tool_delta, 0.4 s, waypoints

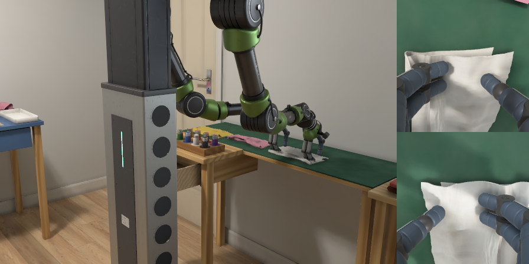R 494 533 1748, 20 96 17, -76 26 -59, 38, tips 0 -29 146, 12 25 146, -12 26 146. L 376 533 1888, 21 96 16, 72 -26 64, 37, tips 0 29 146, 12 -24 146, -12 -25 146. Base. Camera 1337, 0 24 97, 100 0 0

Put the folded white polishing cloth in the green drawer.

R501511502500500500506t500500500i500508502m500504501 L502485503501501500511t500500500i500485502m500492501 B500500500
